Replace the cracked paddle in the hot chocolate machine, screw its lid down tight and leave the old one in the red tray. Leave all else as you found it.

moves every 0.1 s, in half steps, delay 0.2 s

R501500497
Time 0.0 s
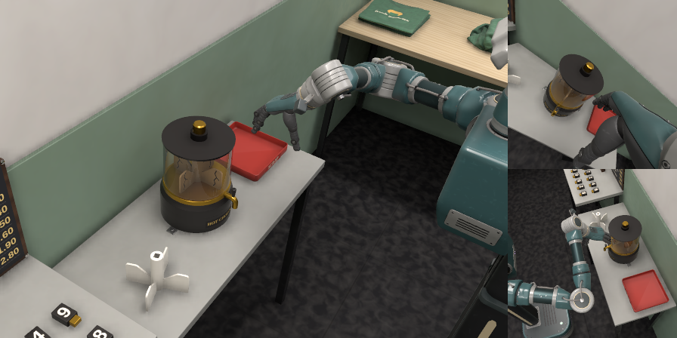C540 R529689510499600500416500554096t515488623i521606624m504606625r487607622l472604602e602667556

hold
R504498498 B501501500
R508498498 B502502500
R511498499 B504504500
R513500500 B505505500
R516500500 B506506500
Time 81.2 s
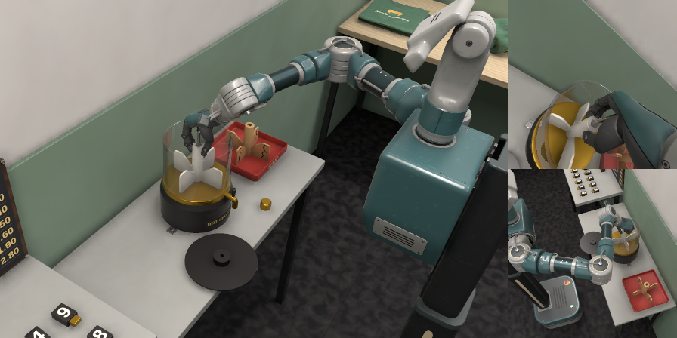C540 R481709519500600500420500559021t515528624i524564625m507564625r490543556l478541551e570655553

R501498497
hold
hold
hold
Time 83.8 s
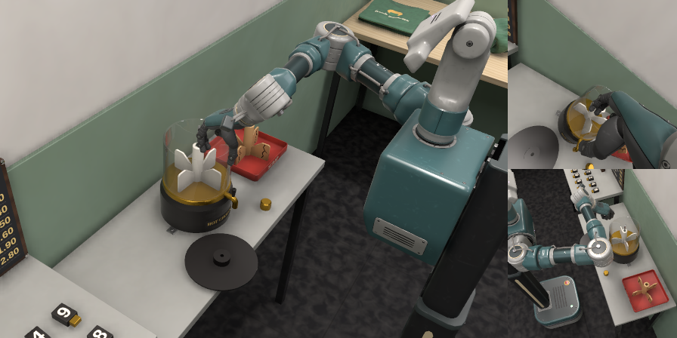C540 R495692485499600500421499561060t515509624i524584625m507584625r490540565l479539559e556645542

R522604454
R518608463
R514610472
R511612478e494570481
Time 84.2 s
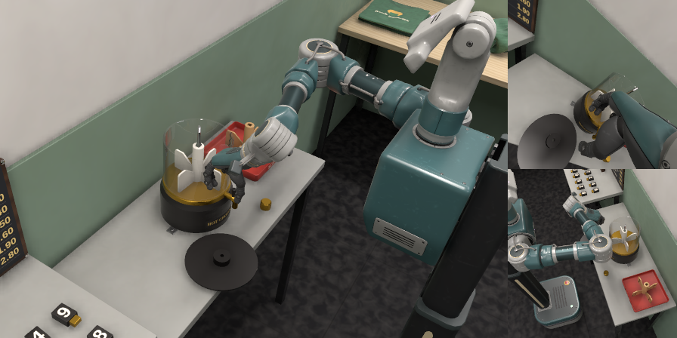C540 R500711474500600500420500561060t515509624i524584625m507584625r490540566l478539559e550656536

R507612485e499572482
R505610488
R503592494
R503570496500498500500
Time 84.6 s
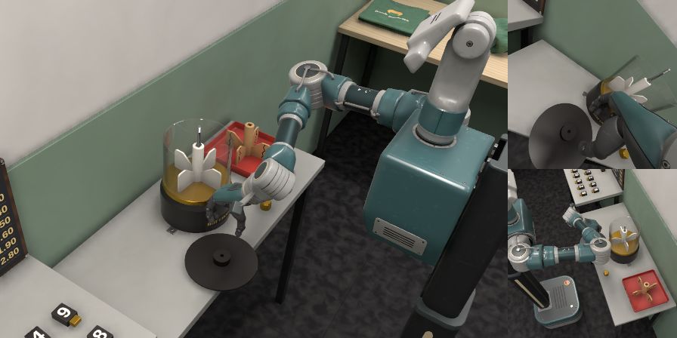C540 R502734471500600500420500560060t515509624i524584625m507584625r490540566l478539559e549670532

R501538497
hold
hold
hold
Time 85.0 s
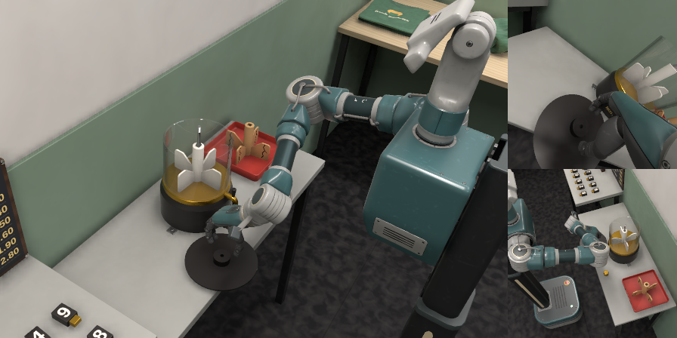C540 R502746470500600500420500560060t515509624i524584625m507584625r490540566l478539559e549674530

hold
hold
R500498500
hold
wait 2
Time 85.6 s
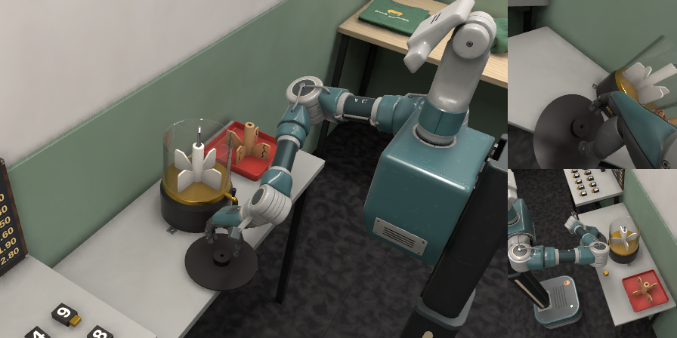C540 R502746470500600500420500560060t515509624i524584625m507584625r490540566l478539559e550674531

R496526497t500505500i500495500m500495500
R493550495t501507500i500497500m500497499r500500499l501500500
R495556496t500502500m500498500r499500500
R498542496t500504500i500495500m500495500
R501522497t500504500
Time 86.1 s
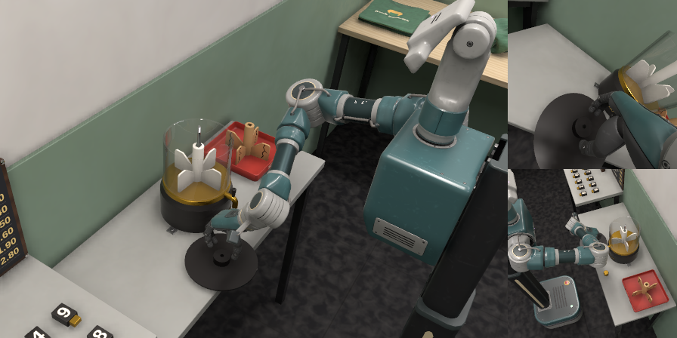C540 R501752470500600500420500560052t515514624i524581625m507581625r490540566l479539559e550678529

Ri500495500m500495500
R501500497t500504500i500495500m500495500r501500500
Rt500504500i500495500m500495500
Rt500504500i500495500m500495500
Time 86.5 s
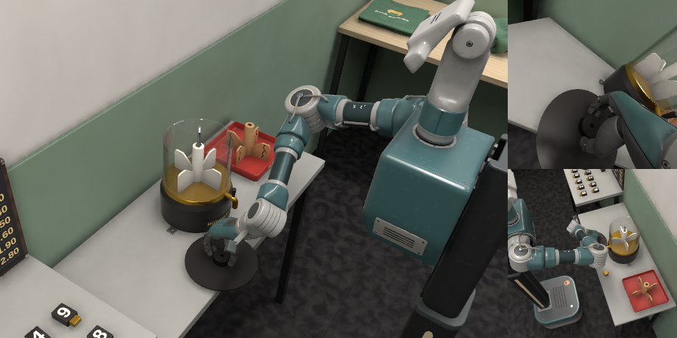C540 R501756470500600500420500560043t515517624i524576625m507576625r489540566l479539559e550679528

Rt500504500i500495500m499500500
Rt500499500i500495500
Rt500507499i499497500m500496499
Rt501518496i499493498m500490497r500500497l500500498
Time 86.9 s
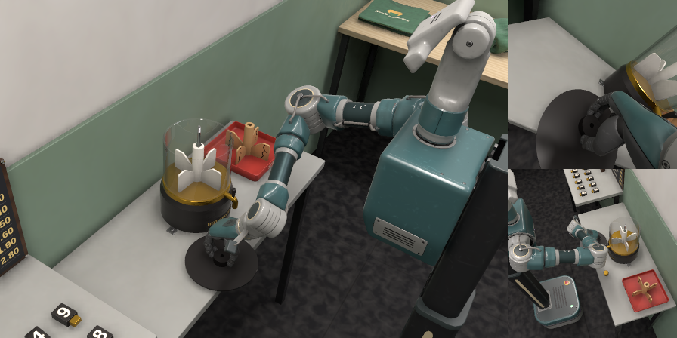C540 R501756470500600500420500560037t515520625i524571626m506573626r490540566l479539559e550680528

R502484499t501515497i499496498m500493498
R502454499t501516497i499494498m500493498l501500497
R499418498t501518496i499492498m500491497r500500497
R499392498t501521495i499490498m500490497l501500498
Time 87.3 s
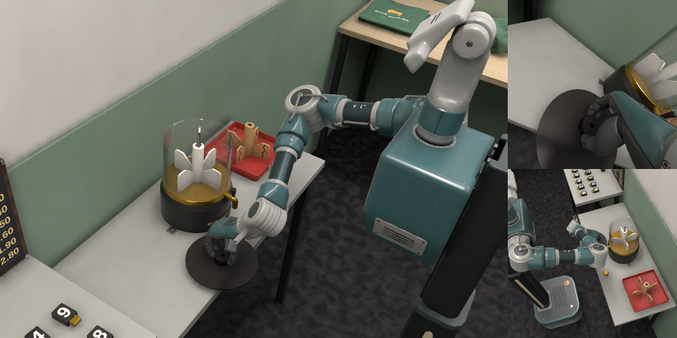C540 R501753470500600500420500560035t515521624i524570625m506572625r491540563l479539557e550678529

R499378498t502523493i499489497m500488496r499500497l500500498e495440516
R499374498t502526492i498488497m500487495r499500497l500500498
R501376497t502527492i498487497m499486495l500500498
R501378497r500501497l500501498
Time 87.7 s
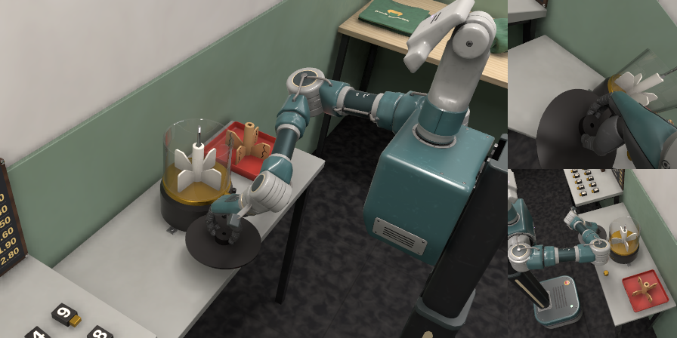C540 R501730470500600500420500560033t515522624i524570625m506572625r490540560l479540555e549666532

R499378498l500501498
R498378501
R497378506e508406507
R493380513r500501499l500501499e517388507
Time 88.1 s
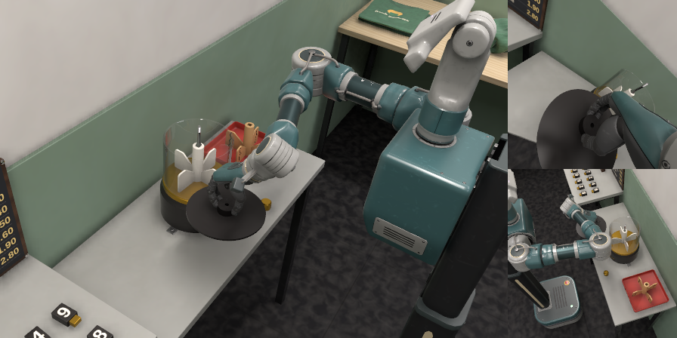C540 R501706470500600499420500560033t515522624i524570625m505571625r490541557l479541552e548652534

R487386526e530392513
R478398544e540422524
R470420566r500501499e545460537
R462448585
